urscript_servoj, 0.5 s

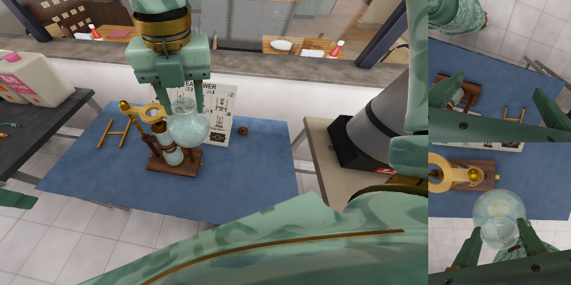R joints 134 19 -102 109 153 -98 127, 373 -39 431, 1 -1 -100, -23 -97 1, 53. L joints 107 80 -79 136 152 -129 -99, 318 324 373, 1 1 -100, 39 92 1, 110. Torso joints 331. Base. Camera 136 -23 635, 53 -18 -83, -33 -95 0
servoj([2.3401, 0.3377, -1.7768, 1.8982, 2.6705, -1.7184, 2.2140]) # right
rq_move(131) # right
servoj([1.8588, 1.4009, -1.3706, 2.3817, 2.6521, -2.2525, -1.7204]) # left
rq_move(0) # left
set_torso([0.331])
set_base([0.000, 0.000, 0.0000])

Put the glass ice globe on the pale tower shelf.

servoj([2.3360, 0.0431, -1.7645, 1.3183, 2.8440, -1.9509, 2.0917]) # right
rq_move(155) # right
servoj([1.8590, 1.4006, -1.3702, 2.3807, 2.6527, -2.2519, -1.7210]) # left
set_base([0.000, 0.000, 0.0002])
